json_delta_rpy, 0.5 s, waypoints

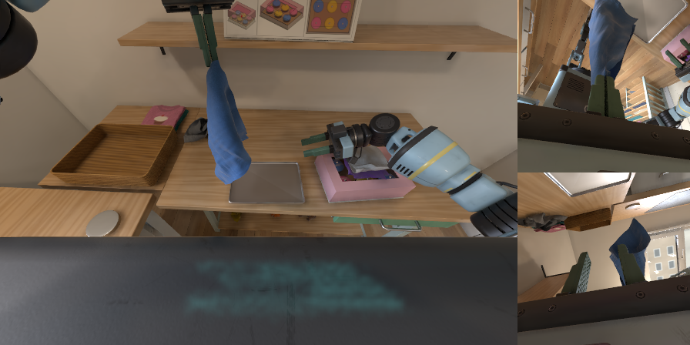R 490 -150 190, 2 94 -33, -100 1 -1, 40. L 462 90 446, -35 -11 -93, 31 -95 0, 2. Base. Head 0 52. Camera 93 0 571, 61 0 -79, 0 -100 0

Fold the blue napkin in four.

{"right": {"position": {"x": -0.1, "y": 0.1, "z": 0.2}}, "left": {"position": {"x": -25.6, "y": 1.4, "z": -0.1}, "rotation": {"roll": -3.0, "pitch": 7.0, "yaw": -4.8}, "grip": 0.00}, "base": {"forward": 0.0, "left": -0.1, "turn_left": 0.0}, "head": {"pan": -0.1, "tilt": 0.0}}
